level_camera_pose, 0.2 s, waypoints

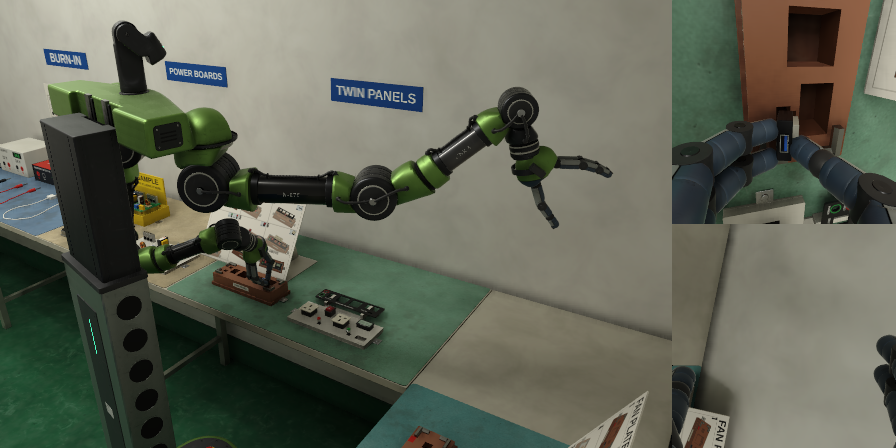R 498 464 1160, 81 58 -11, 58 -81 -8, 126, tips 0 -75 146, 12 73 146, -12 74 147. L -253 933 1677, 18 97 14, 61 -23 76, 7, tips 0 12 145, 12 -12 147, -12 -11 146. Base. Camera 1831, -1 41 91, 100 2 0
R625616540581558489558419492126t500500500i500500500m500500500 L437733669518597514561477576007t500500500i500500500m500500500 B500500500

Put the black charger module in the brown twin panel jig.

R625616540580559489558419492126 L436735669516598513561480576000t500492497i500509497m500506498 B500501500
